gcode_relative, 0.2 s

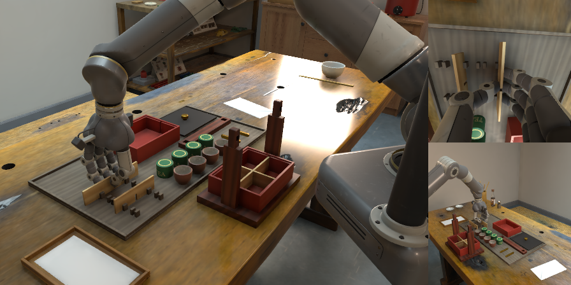R 424 550 43, 6 5 -100, 78 62 8, 0, tips 0 -10 174, 30 12 177, 0 11 177, -30 12 178. Base. Camera -401 562 567, 84 -27 -47, -29 -96 4

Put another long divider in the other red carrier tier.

G91 G1 X0.9 Y0.3 Z15.0
